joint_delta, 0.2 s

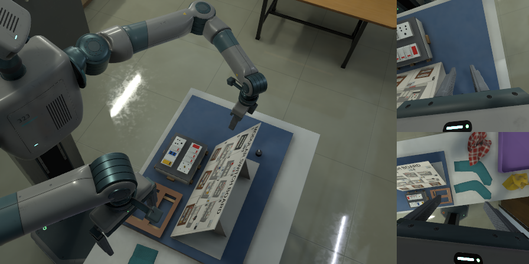R joints 124 21 -99 85 -59 97 -117, 594 -78 1279, 0 0 -100, 0 -100 0, 128. L joints 66 79 -75 100 -91 90 29, 461 560 911, -16 -3 -99, -16 99 -1, 42. Torso joints 744. Base. Camera 892 -219 2133, -35 44 -83, 76 65 3

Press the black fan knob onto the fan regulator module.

R500500500500500500499500 L527415513314490535462500 B500500500
